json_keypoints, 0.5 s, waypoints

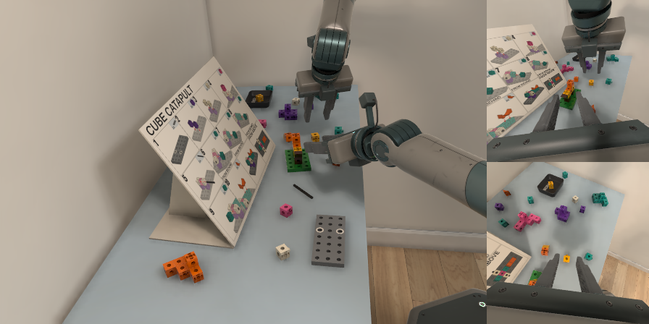R 327 -496 87, -9 -49 -87, -99 17 1, 42. L 398 -332 97, 18 -89 -41, -98 -19 0, 42. Base. Camera 763 465 584, -19 -84 -51, -96 28 -10
{"right": {"points": [337.5, -437.1, 190.7, 357.3, -501.6, 86.6, 296.0, -490.9, 87.0]}, "left": {"points": [376.6, -224.8, 145.7, 367.6, -338.2, 96.5, 428.2, -326.2, 96.6]}, "base": [0.0, 0.0, 0.000]}

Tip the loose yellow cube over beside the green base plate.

{"right": {"points": [336.6, -436.6, 178.0, 357.1, -501.1, 74.2, 295.8, -490.6, 74.1]}, "left": {"points": [376.5, -224.9, 145.7, 367.5, -338.3, 96.5, 428.0, -326.3, 96.5]}}
